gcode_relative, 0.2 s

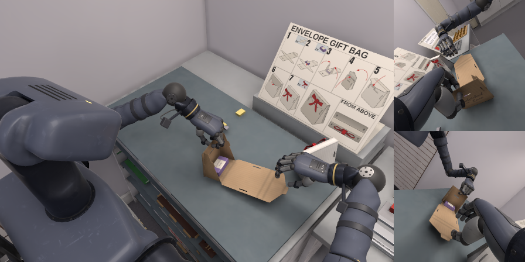R 535 -158 909, -10 49 -86, -16 85 50, 31, tips 15 23 124, 21 68 125, 4 69 125, -12 70 122, -27 72 109. L 490 82 915, 5 -15 -99, -28 95 -15, 0, tips 17 -36 106, 20 -49 106, 6 -45 63, -10 -43 56, -22 -41 51. Base. Camera 32 -340 1652, 47 51 -72, 68 -73 -7

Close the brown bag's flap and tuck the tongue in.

T1 G91 G1 X2.8 Y-15.9 Z-19.6 A0.0 B0.0 C0.0 S24.4
T1 M100 (thumb) 0.1 6.1 -0.9
T1 M100 (index) 0.0 -4.2 -0.8
T1 M100 (middle) -0.3 -1.5 -0.8
T2 G91 G1 X-0.4 Y4.1 Z-0.5 A-0.3 B-0.3 C0.2 S0.0
